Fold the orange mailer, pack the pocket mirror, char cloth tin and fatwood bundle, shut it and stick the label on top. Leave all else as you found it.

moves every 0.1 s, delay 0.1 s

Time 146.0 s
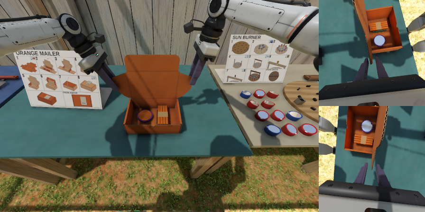C547 R539580363486599498499502600032e587519300 L453590362537593499500499400027e404522292 E500548

R500500500500500500495
L500500500500500500495
R500500500500500500495
L500500500500500500495
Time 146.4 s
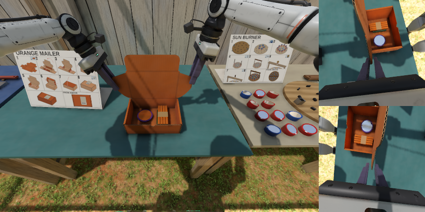C547 R539580363486599498499502600022e587519300 L453590362537593499500499400017e404522292 E500548

R500500500500500500495
L500500500500500500497
R500500500500500500497
L500500500500500500497
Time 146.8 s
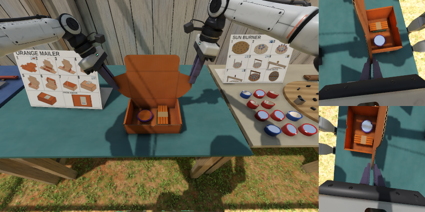C547 R539580363486599498499502600012e587519300 L453590362537593499500499400007e404522292 E500548

R500500500500500500497
hold
R500500500500500500497
R500500500500502500500 L500500499500498500497
